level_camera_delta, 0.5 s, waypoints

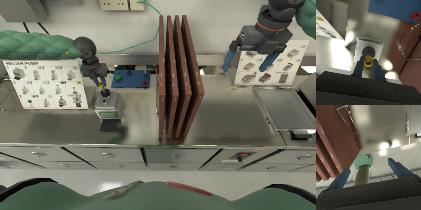R 279 303 365, 0 100 0, 100 0 -2, 110. L -298 546 520, 0 100 0, 100 0 0, 25. Base. Camera 1649, 0 82 58, 100 0 0

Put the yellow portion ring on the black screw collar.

R500500500500500500500 L501504500500500500476 B500500500
